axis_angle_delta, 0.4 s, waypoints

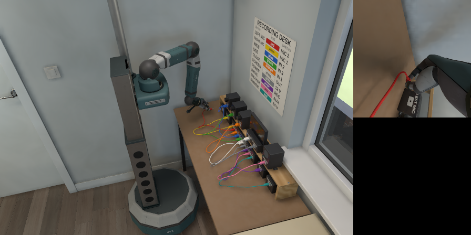R 469 229 46, 67 -19 -72, 27 96 0, 1, tips 14 36 124, 16 59 125, 7 44 63. Base. Camera -13 -1339 1219, 12 79 -60, 97 -21 -9

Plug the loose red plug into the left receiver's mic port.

position: 0.8 -1.0 0.0; rotation: -0.90 0.21 0.39 8.5; gripper: 0.0; thumb: 0.2 0.7 -0.2; index: 0.0 -0.5 -0.2; middle: 0.0 0.0 0.0
base: 0.0 0.0 0.0
